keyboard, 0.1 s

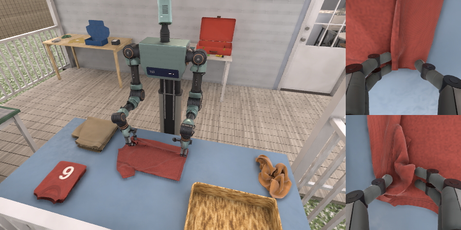R -269 943 958, 30 95 7, -22 14 -97, 37, tips 0 -27 145, 12 27 147, -12 27 146. L 88 945 868, 0 98 18, 21 -17 96, 38, tips 0 28 146, 12 -27 147, -12 -27 147. Base. Camera 1761, 1 59 81, 100 -1 0

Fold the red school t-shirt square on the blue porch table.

R> a2 r2 s8 x1 L> a2 r1 s8 x1
